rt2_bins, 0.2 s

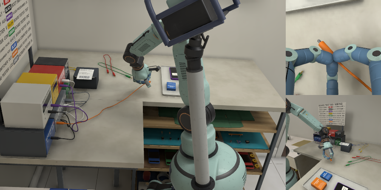R 271 -291 898, -17 -51 -84, 27 80 -54, 2, tips 0 -9 129, 9 3 132, -8 2 132. Base. Camera -117 1117 1683, 24 -83 -51, -95 -31 6

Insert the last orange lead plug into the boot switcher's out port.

0 128 128 128 128 128 128 255 128 129 128 127 127 127 129 127 127 128 128 128
